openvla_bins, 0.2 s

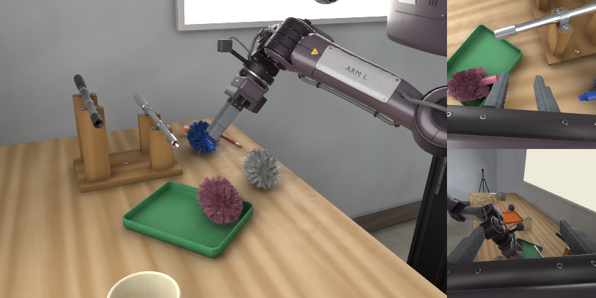R 16 -417 954, -2 48 -88, -98 -19 -9, 110. L -18 -36 831, -60 79 9, -13 -21 97, 37. Camera 431, 2 -91 -41

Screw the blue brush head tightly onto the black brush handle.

128 128 128 128 128 128 255 133 120 145 166 79 123 85
